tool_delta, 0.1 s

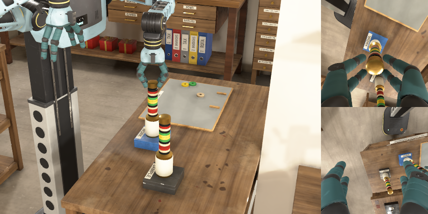R -287 501 1304, 0 100 0, 52 0 86, 112, tips 19 -66 131, 19 66 131, -19 66 131, -19 -66 131. L -24 696 1496, -1 100 0, 100 1 4, 33, tips 18 24 130, 19 -25 131, -19 -24 131, -19 24 131. Base. Camera 953, 0 47 88, 100 -1 0

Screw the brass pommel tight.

R500500500500500500500t500500500i500500500m500500500r500500500 L500500501500500435501t500500500i500500500m500500500r500500500 B500500500
